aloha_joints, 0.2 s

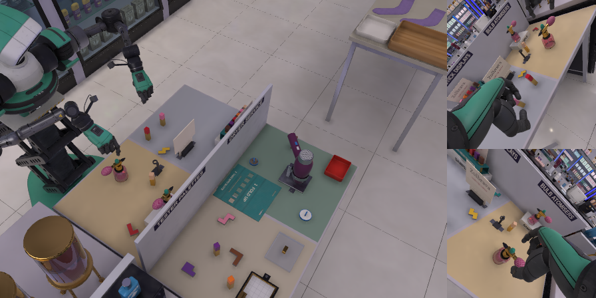R joints 105 34 -82 97 66 -79 55, 578 -51 176, 0 -1 -100, 99 16 0, 38, tips 15 14 124, 15 91 125, 6 44 74, -10 40 66, -22 39 59. L joints 107 85 -90 122 90 -60 9, 469 274 134, 0 0 -100, -87 49 0, 13, tips 17 -27 106, 17 -67 107, 7 -44 74, -10 -40 66, -21 -39 60. Torso joints 224. Base. Camera 1458 -640 1397, -32 54 -78, 84 54 3
[1.868, 1.487, -1.569, 2.129, 1.565, -1.050, 0.150, 0.14, 0.017, -0.027, 0.106, 0.017, -0.067, 0.107, 0.007, -0.044, 0.074, -0.010, -0.040, 0.066, -0.021, -0.039, 0.060, 1.825, 0.588, -1.437, 1.695, 1.155, -1.378, 0.962, 0.40, 0.015, 0.014, 0.124, 0.015, 0.091, 0.125, 0.006, 0.044, 0.074, -0.010, 0.040, 0.066, -0.022, 0.039, 0.059, 0.224, 0.000, 0.000, 0.000]

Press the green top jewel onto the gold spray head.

[1.865, 1.484, -1.572, 2.124, 1.564, -1.047, 0.149, 0.14, 0.017, -0.026, 0.107, 0.017, -0.066, 0.107, 0.007, -0.044, 0.074, -0.010, -0.041, 0.066, -0.021, -0.039, 0.060, 1.862, 0.604, -1.400, 1.759, 1.195, -1.452, 0.991, 0.34, 0.015, 0.014, 0.124, 0.015, 0.079, 0.125, 0.006, 0.044, 0.074, -0.010, 0.040, 0.066, -0.021, 0.039, 0.059, 0.224, 0.000, 0.000, 0.000]
